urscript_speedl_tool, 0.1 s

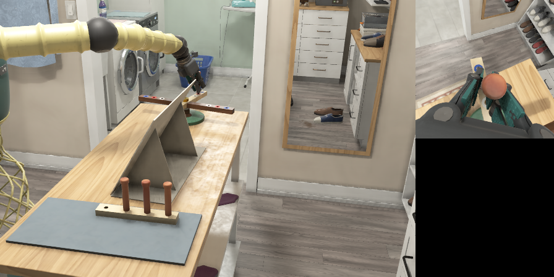R -36 605 1997, 39 86 32, 63 0 -77, 17. Camera 715, 0 40 92, 100 -1 0

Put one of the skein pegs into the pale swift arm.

speedl(in_tool([0.006, 0.002, 0.003, 0.00, 0.04, 0.00]), a=5)
rq_move(160)
